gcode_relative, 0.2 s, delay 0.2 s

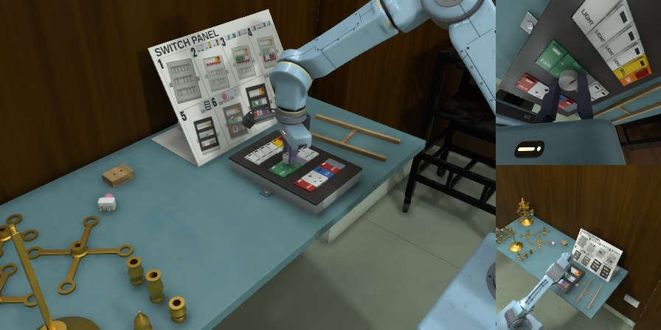R 609 27 887, 1 2 -100, 87 -50 0, 26. Camera 52 750 1475, 57 -60 -57, -73 -69 0

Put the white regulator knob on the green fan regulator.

G91 G1 X0.0 Y0.3 Z-0.2 A0.0 B0.0 C0.0 S15.8
